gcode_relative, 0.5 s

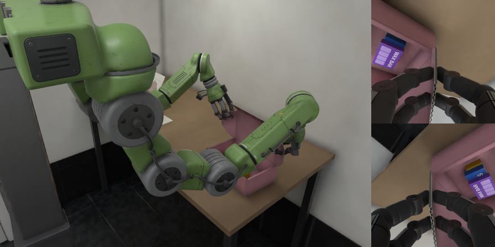R 657 -149 967, 32 38 -87, -82 57 -6, 0, tips 18 -7 146, 18 5 146, -18 8 146, -18 -5 146. L 657 141 967, 31 -38 -87, 83 56 5, 0, tips 18 7 146, 18 -5 145, -18 -8 146, -18 5 145. Base. Camera -99 -679 1541, 48 73 -49, 83 -55 0

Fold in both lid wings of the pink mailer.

T1 G91 G1 X-14.6 Y13.3 Z-1.7 A4.5 B-2.6 C-26.1 S0.0
T2 G91 G1 X-14.8 Y-13.6 Z-1.9 A-4.3 B-3.1 C25.7 S0.0
T2 M100 (thumb) -0.1 0.4 1.1
